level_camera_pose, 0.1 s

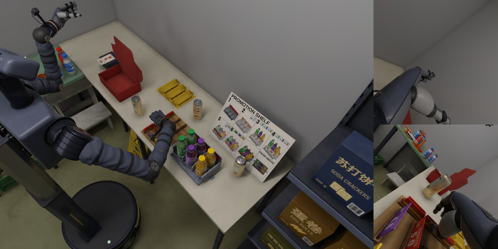R -195 1219 946, -8 89 44, -66 -38 64, 12, tips 15 28 124, 15 66 126, 7 43 75, -10 40 66, -22 39 60. L -555 666 1227, 88 -5 47, 47 1 -88, 96, tips 15 12 123, 21 -106 124, 4 -106 125, -13 -107 122, -28 -104 102. Base. Camera 1272, -1 80 60, 100 1 0
R451805487492589544434462564012t500500500i500500500m500500500r500500500l500500500 L361667557588495547547501412096t500500500i500500500m500500500r500500500l500500500 B500500500

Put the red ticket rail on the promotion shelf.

R451808488492589544434462565012m500500499l501500499
